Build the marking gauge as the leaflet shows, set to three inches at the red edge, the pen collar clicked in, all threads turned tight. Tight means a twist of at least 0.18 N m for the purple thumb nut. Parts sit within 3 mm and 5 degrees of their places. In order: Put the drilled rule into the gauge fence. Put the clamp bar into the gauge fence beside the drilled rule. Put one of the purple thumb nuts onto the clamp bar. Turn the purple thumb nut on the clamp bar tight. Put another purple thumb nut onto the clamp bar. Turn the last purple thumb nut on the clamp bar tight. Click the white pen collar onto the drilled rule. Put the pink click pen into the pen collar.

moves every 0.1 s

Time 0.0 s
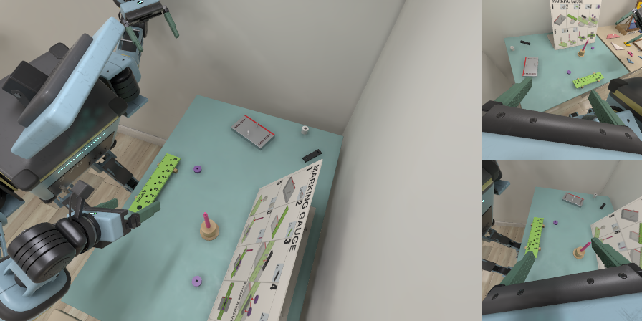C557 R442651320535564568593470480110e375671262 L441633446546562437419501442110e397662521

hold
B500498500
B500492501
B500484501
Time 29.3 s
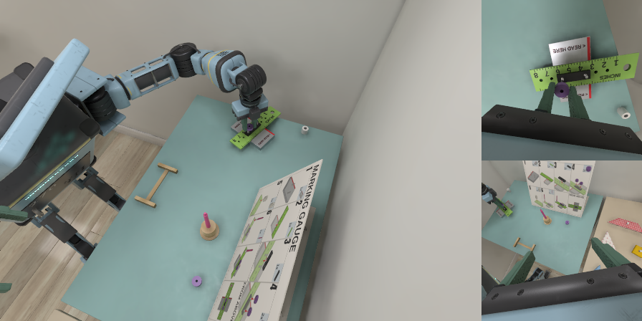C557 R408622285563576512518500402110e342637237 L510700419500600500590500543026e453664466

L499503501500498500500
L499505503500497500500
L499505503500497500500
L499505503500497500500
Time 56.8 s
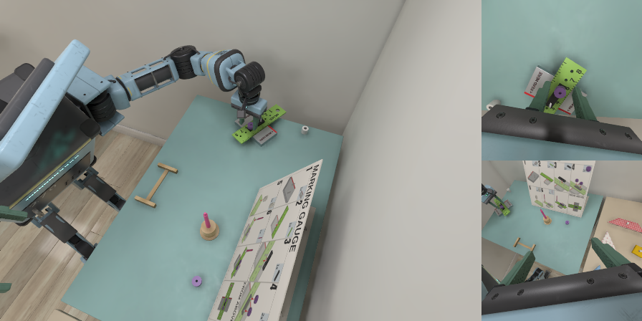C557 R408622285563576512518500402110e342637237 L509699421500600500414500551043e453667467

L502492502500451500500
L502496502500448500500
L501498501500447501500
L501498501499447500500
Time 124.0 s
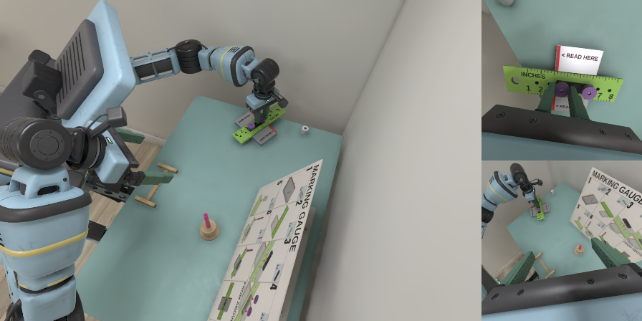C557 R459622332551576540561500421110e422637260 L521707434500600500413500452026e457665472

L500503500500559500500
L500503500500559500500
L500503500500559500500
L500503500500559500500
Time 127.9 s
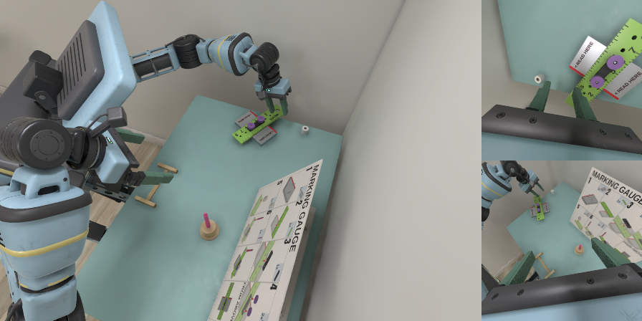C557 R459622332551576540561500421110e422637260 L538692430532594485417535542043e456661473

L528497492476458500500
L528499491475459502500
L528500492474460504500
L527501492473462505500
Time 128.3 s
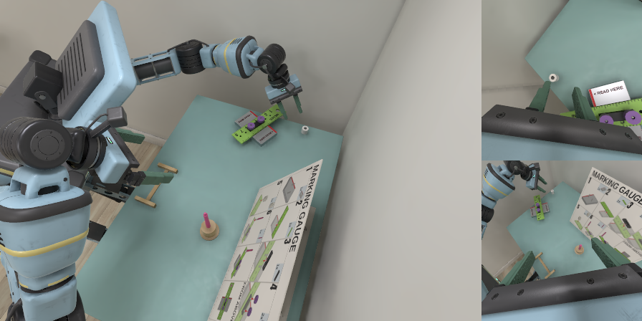C557 R459622332551576540561500421110e422637260 L551691426542587474411536473043e458663468

L527503492473463506500
L525506493474466506500
L522511494476470505500
L516516496483479503500
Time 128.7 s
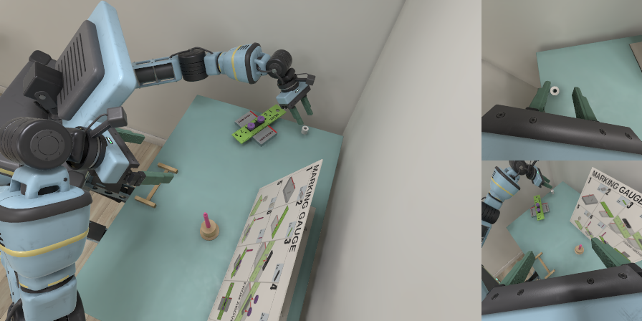C557 R459622332551576540561500421110e422637260 L561694423551579466436508424043e461666461

L509518498490489502500
L504514499496495501500
L501508500
L500503499500500499500
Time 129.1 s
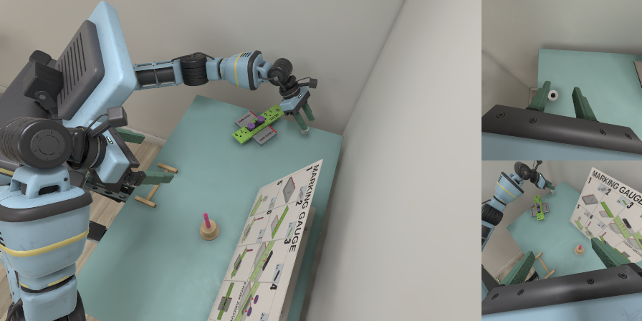C557 R459622332551577540561500421110e422637260 L564700423553577465445500417043e461670460

hold
hold
hold
hold
L500506503
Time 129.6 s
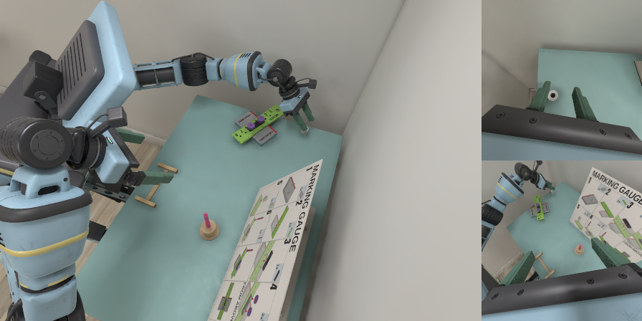C557 R459622332551576540561500421110e422637260 L564700423554577465444500417043e461670460

L501512506
L502515508
L502514507
L501516505
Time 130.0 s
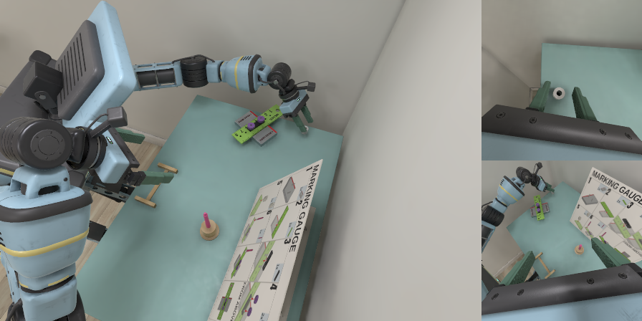C557 R459622332551576540561500421110e422637260 L564707426553577465445500417043e460673461

L500516503
L500513501
L500510500
L500507500
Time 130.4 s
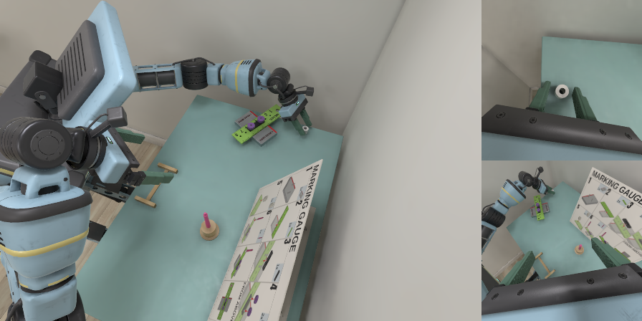C557 R459622332551576540561500421110e422637260 L564712426553577465444500417043e460676462

L500504500
hold
L500500500499500501460
L500500500499500501460
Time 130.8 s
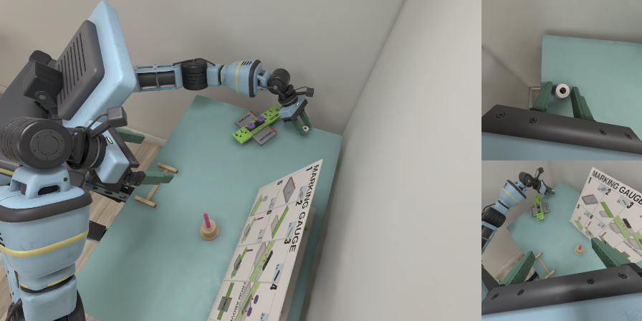C557 R459622332551576540561500421110e422637260 L564713426553577464444500417037e460676461

L500500500500500500464
hold
hold
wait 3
R500500500500500500460 L500497500
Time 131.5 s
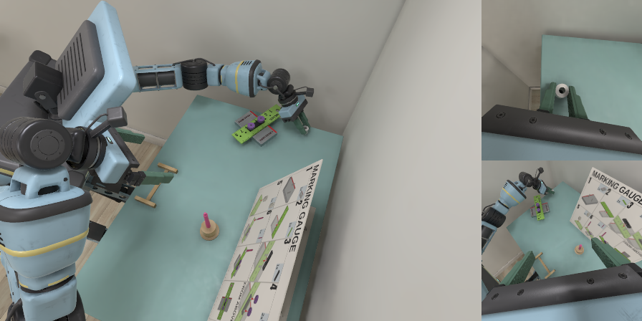C557 R459622332551576540561500421110e422637260 L564713426553577464444500417023e460676461

R500500500500500500460 L500491500
R500500500500500500460 L500478500
R501502502500500500460 L499467501
R507511514500500499460 L495464504500497501500
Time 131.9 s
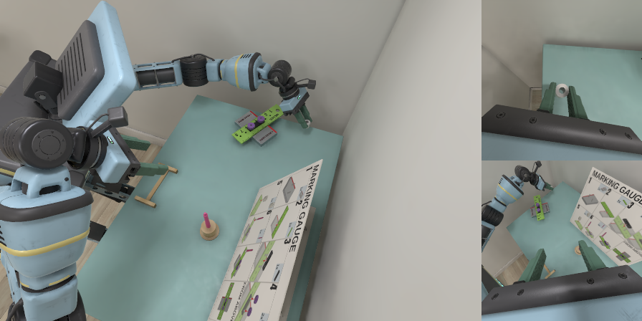C557 R459623333551576540561500421057e423637260 L564702427553577464445500417023e460672462

R514522528501500499460 L491469508501494501500
R520530538501500499464 L488480511501492501500
R522534543501500498500 L486491512500491502500
R522535544501500498500 L485495512500491502500
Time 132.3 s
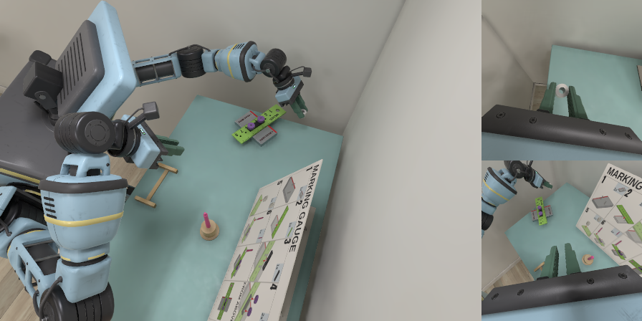C557 R468636350553575541561500421014e430641267 L559694431556578472456499410023e458669470

R522535544502500498500 L485497512500491501500
R522534544 L485497512500491501500
R522535544501500498500 L486498512500491501500
R523535544501500498500 L486498512501490501500
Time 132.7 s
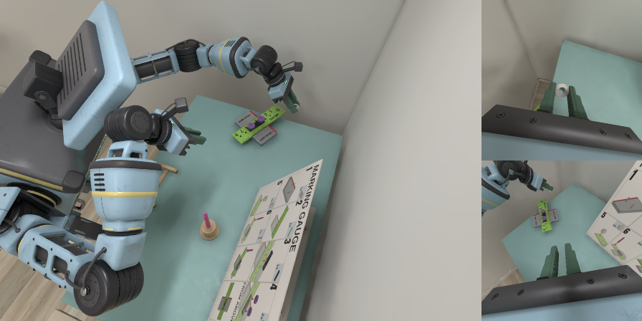C557 R478651369554573542561500421014e439647278 L552693436558579480469499405023e454669478

R523535544502500498500 L485500512500490501500
R522534544502501498500 L486499512500491500500
R522534544501501498500 L486500512500491500500
R523535544501500498500 L485501512500490499500
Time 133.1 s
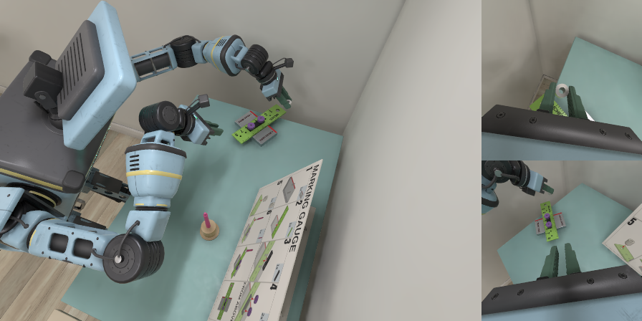C557 R487666388556571543561500420014e446654292 L546693441561579489483499401023e450669485

R523535543502500498500e509515534 L485502512500490499500e490498515
R523535543502500498500 L486502512500491499500
R523534543501500498500 L486502512500491499500
R522536542501500498500 L486505512499491499500
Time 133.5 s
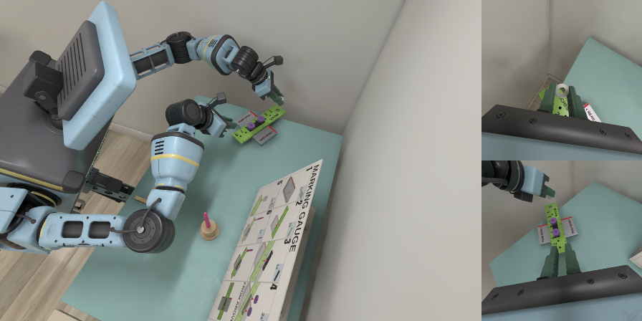C557 R496680404557569544561500421014e450661308 L540693446563578497495499400023e445669491

R521538539502500498500 L487508511499491499500
R517539530 L490512508500493500500
R512538520 L493515505500496500500
R507532511500501499500 L496515503500498500500
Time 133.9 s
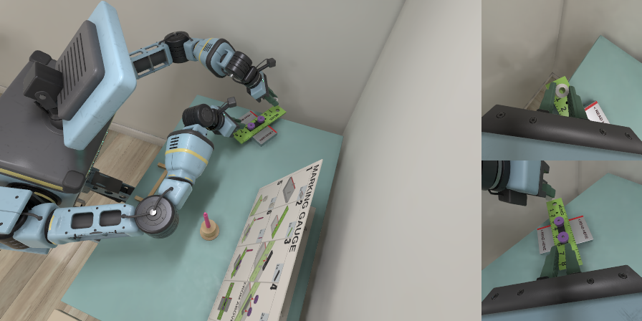C557 R504698418558568545561500421014e450671321 L535699450564577503506499400023e442671495

R503524505 L498513501500499500500
R501514501 L500507500
R501507499 L500504500
hold
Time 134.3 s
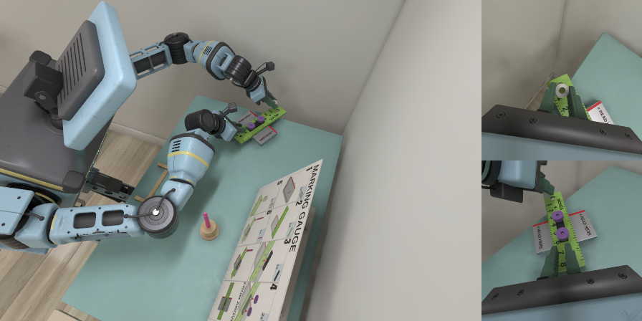C557 R504704419559567545560500420014e449675322 L535702450564577503506499400023e442673496

hold
hold
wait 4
R500505495 L505502500500500504500
R501509491 L510505500501500508500
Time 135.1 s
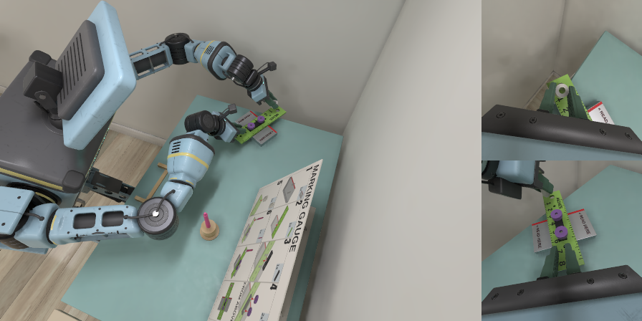C557 R504704419559567545560500420014e450675321 L536702450562578503507499400023e443673495

R501510492 L512507499501500508500
R500507496 L510508500501500507500
R500505499 L506506501501500505500
R500503500 L502504500
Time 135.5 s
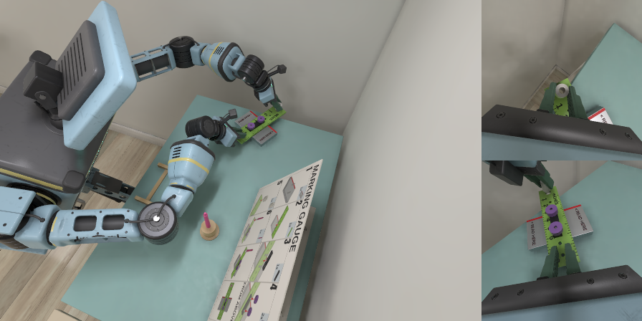C557 R504708416559567545560500420014e449677319 L540706450553585504506501400023e447672489

R500503500 L500503499
R500503500500500500500 L500503500
L502502501
L502502500
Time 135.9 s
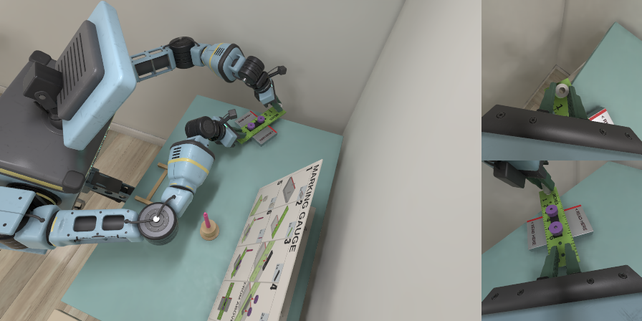C557 R504708416560567545560500420014e449677319 L540707450553585505506501400023e448672488

L502501500500500499500
L502501500500500497500
L502501500500500494500
L501501500500500491500
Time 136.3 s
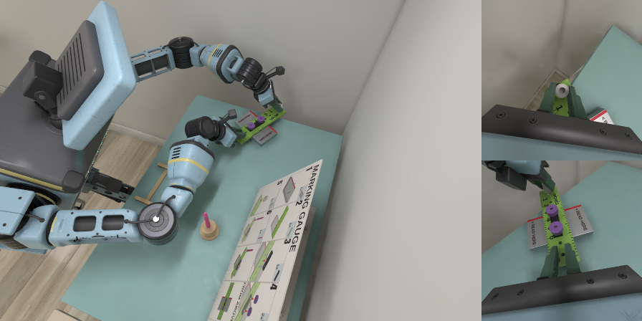C557 R504708416560567545560500420014e449677319 L541707450558581505507501400023e447673489

L500501500500500492500
L499502500500500494500
R500504500 L499504500
R500506500 L499506500500500499500
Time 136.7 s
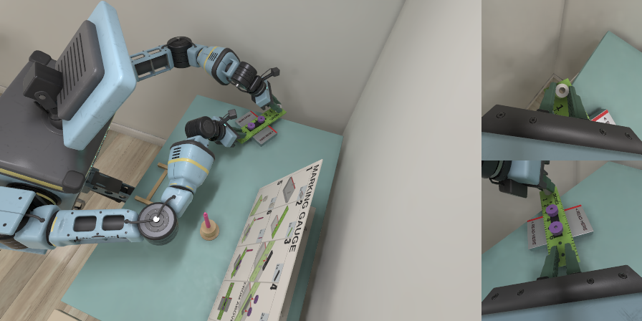C557 R504708416560566545560500420014e449678319 L540707450564577505507501400023e444675493

R500508500 L500508500
R501511499 L500511500
R501513499 L500514500
R501515500 L500517500
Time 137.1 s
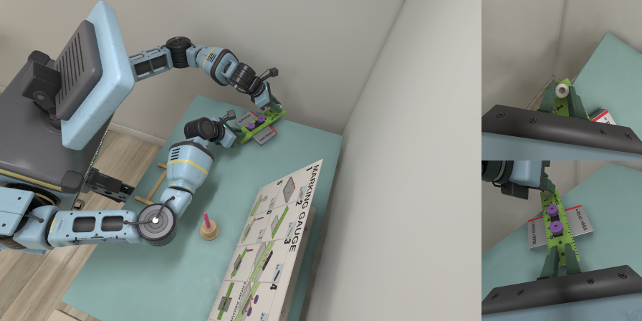C557 R504708416560565546560500420014e449678318 L540707450566575505507501400023e444676493

L500518500
R502515500
R503513499 L501515500
R503511499 L500511501
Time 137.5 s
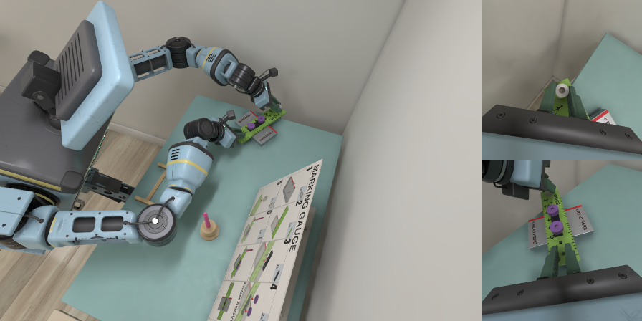C557 R504708416561565546560500420014e449679318 L540707450566575505507501400023e443676493

R502508500 L500507501
R501505500e500495502 L500503500e502495499
R501503500 L500501500
R501502500 L500499500
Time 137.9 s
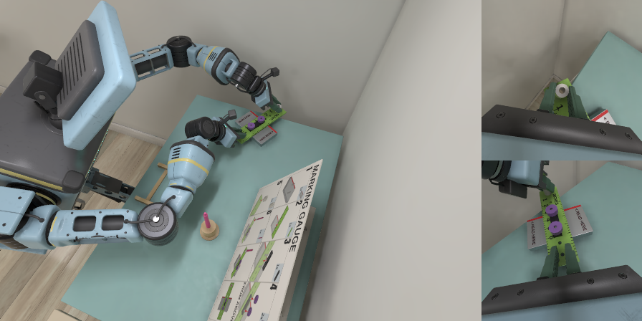C557 R504708416560566545560500420014e449677318 L540707450564576505506501400023e444674493

hold
hold
L500499500
hold
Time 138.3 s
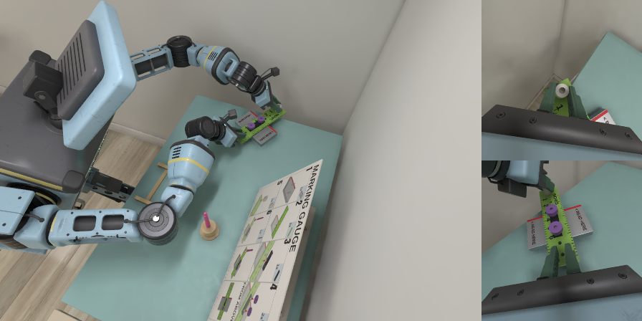C557 R504708416559567545560500420014e449677319 L540707450564577505507501400023e444674493

L500499500
hold
hold
hold
R500504500 L500503500
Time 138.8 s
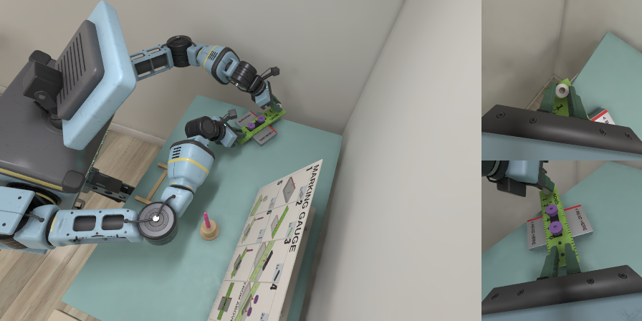C557 R504708416559567545560500420014e449677319 L540707450564577505507501400023e444674493

R500506500 L500507500
R500509500 L500510500
R500512500 L500513500
R501515500 L500516500
